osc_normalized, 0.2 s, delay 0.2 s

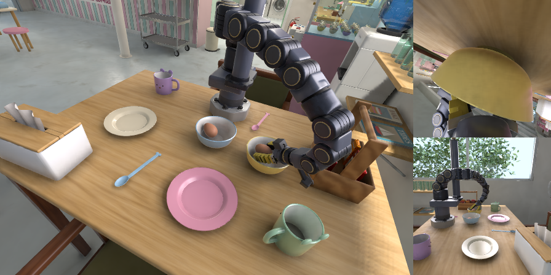R -191 219 47, 58 -55 -60, 48 83 -30, 38. Camera -172 687 450, 27 -71 -66, -90 -42 8

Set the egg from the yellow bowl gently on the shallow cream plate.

[-0.078, 0.083, 0.140, 0.006, 0.127, -0.122, 0.24]
